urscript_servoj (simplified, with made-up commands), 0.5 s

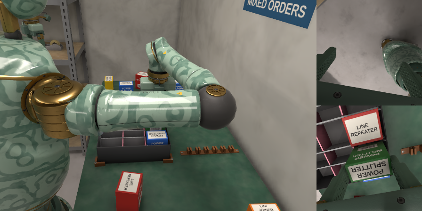R joints 108 55 -85 124 -121 118 -18, 426 -220 152, -1 0 -100, 74 -67 -1, 69. L joints 32 134 -23 120 152 -85 32, 339 461 232, 0 0 -100, 0 -100 0, 110. Torso joints 229. Base. Camera -82 -654 558, 67 56 -49, 66 -75 5
right: servoj([1.8906, 0.9548, -1.4916, 2.1689, -2.1183, 2.0539, -0.3066])
right: rq_move(96)
left: servoj([0.5523, 2.3382, -0.4084, 2.0999, 2.6576, -1.4883, 0.5649])
left: rq_move(0)
set_torso([0.229])
set_base([0.000, 0.000, 0.0000])

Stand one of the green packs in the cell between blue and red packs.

right: servoj([1.7921, 0.9616, -1.5240, 2.1856, -2.1810, 1.9632, -0.2577])
right: rq_move(107)
